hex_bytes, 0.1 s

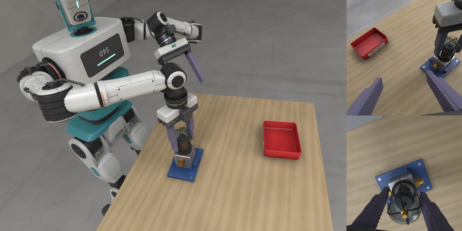R -44 596 584, 0 100 0, 75 0 66, 63. L 4 491 773, 39 77 -51, -79 0 -61, 90. Base. Camera 713, -8 63 77, 99 13 0

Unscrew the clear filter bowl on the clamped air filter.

8038038007FC7FEAE081C8008008008008008004C0800800800
